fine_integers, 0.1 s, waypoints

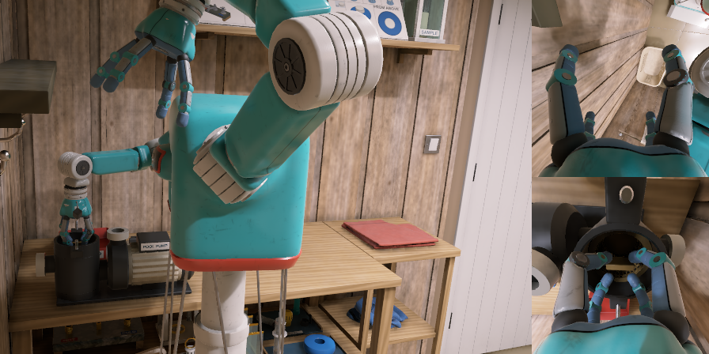R 368 -358 165, 0 0 -100, 83 -56 0, 35, tips 0 -24 123, 24 0 123, 0 24 123, -24 0 123. L 176 329 633, 40 14 -91, -43 -84 -32, 126, tips 0 73 123, 73 0 123, 0 -73 123, -73 0 123. Base. Camera 147 1075 709, -20 -95 -23, -98 19 6
36828,-35794,16460,27722,14757,-21,3524,0,-2422,12263,2436,0,12307,0,2442,12291,-2430,0,12323,17631,32864,63325,-27505,7375,-5231,12610,0,7273,12311,7279,0,12308,0,-7281,12308,-7280,0,12308,0,0,0

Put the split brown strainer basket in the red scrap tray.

36853,-35755,15381,27716,14756,8,3374,0,-2276,12263,2241,0,12305,0,2247,12289,-2225,0,12326,17566,32874,63366,-27501,7374,-5237,12610,0,7274,12311,7282,0,12307,0,-7282,12307,-7282,0,12307,-2,-1,0
